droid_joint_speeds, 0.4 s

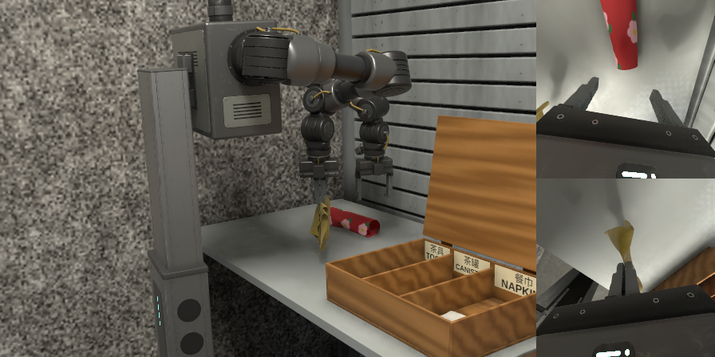R joints 82 -9 -112 112 -72 -17 147, 322 26 197, 2 4 -100, 89 -46 0, 2. L joints 84 10 -124 68 -58 5 -128, 583 171 147, 0 5 -100, 99 -17 -1, 90. Torso joints 929. Base. Camera -427 -1565 639, 34 92 -21, 93 -36 -6

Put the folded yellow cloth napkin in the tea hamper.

[0.00, 0.00, 0.00, 0.00, 0.00, 0.00, 0.00, 1.00, 0.00, 0.01, 0.00, 0.01, 0.00, 0.00, 0.00, 0.18, 0.000, 0.000, 0.000, -0.297]
